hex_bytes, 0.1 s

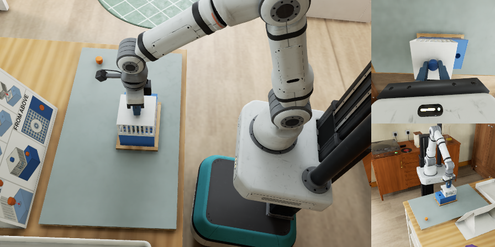R -87 844 570, 0 100 0, -10 0 100, 24. Base. Camera 1816, 6 85 52, 100 -7 0

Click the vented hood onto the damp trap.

803801813800800800FEF800800800
